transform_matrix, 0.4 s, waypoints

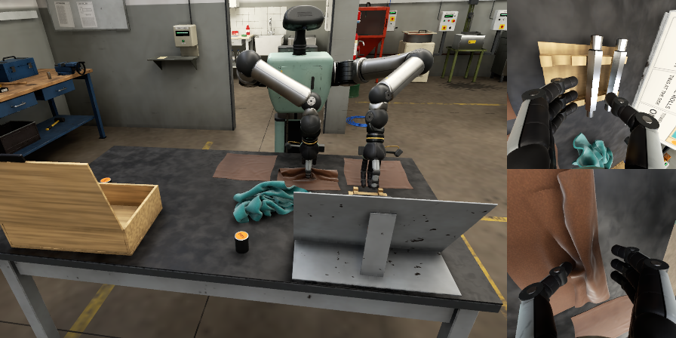R 468 30 39, -32 5 -95, -94 11 32, 59, tips 0 -39 145, 23 38 146, 0 38 147, -23 38 146. L 665 235 78, 44 -5 -90, 89 -9 45, 42, tips 0 31 145, 23 -29 147, 0 -29 147, -23 -29 146. Base. Camera 1679 -106 666, -88 -7 -46, -6 100 -3
right matrix: -0.122 -0.940 -0.320 0.468 -0.993 0.113 0.046 0.030 -0.008 0.323 -0.946 0.039; gripper: 0.059; thumb: 0.000 -0.039 0.145; index: 0.023 0.038 0.146; middle: 0.000 0.038 0.147; ring: -0.023 0.038 0.146
left matrix: 0.101 0.891 0.443 0.665 0.995 -0.087 -0.052 0.235 -0.008 0.446 -0.895 0.078; gripper: 0.042; thumb: 0.000 0.031 0.145; index: 0.023 -0.029 0.147; middle: 0.000 -0.029 0.147; ring: -0.023 -0.029 0.146
base: 0.000 0.000 0.000

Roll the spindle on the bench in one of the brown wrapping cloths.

right matrix: -0.120 -0.985 -0.121 0.466 -0.993 0.118 0.023 0.031 -0.009 0.123 -0.992 0.052; gripper: 0.060; thumb: 0.000 -0.040 0.145; index: 0.023 0.038 0.147; ring: -0.023 0.037 0.147
left matrix: 0.101 0.891 0.443 0.665 0.995 -0.087 -0.052 0.234 -0.008 0.446 -0.895 0.079
